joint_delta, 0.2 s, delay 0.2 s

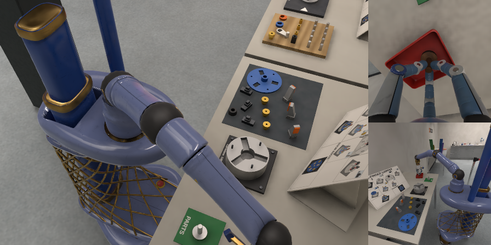R joints 38 56 20 55 -18 71 -62, 598 -296 906, 0 -1 -100, 75 66 -1, 8, tips 0 -14 146, 9 5 146, -11 6 146. Torso joints 509. Base. Camera 550 -569 1817, -27 56 -78, 91 42 -2

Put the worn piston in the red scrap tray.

R499500499500501500505503t500499500i501501500m498501500 B500500500
